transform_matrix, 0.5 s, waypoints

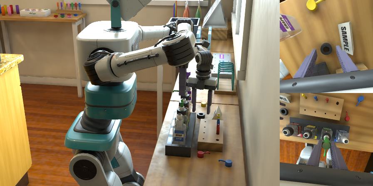R 336 -43 232, 0 0 -100, -7 -100 0, 25. L 425 198 39, 0 0 -100, 96 -28 0, 58. Base. Camera 350 -1473 815, -12 92 -38, 99 12 -2
right matrix: 0.998 -0.070 0.002 0.336 -0.070 -0.998 0.002 -0.043 0.001 -0.002 -1.000 0.232; gripper: 0.025
left matrix: 0.277 0.961 -0.001 0.425 0.961 -0.277 0.000 0.198 0.000 -0.001 -1.000 0.039; gripper: 0.058
base: 0.000 0.000 0.000

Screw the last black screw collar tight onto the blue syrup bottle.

right matrix: 0.998 -0.070 0.001 0.336 -0.070 -0.998 0.002 -0.043 0.001 -0.002 -1.000 0.194; gripper: 0.015
left matrix: 0.288 0.958 0.001 0.425 0.958 -0.288 0.001 0.198 0.001 0.001 -1.000 0.017; gripper: 0.031
base: -0.001 0.000 0.000
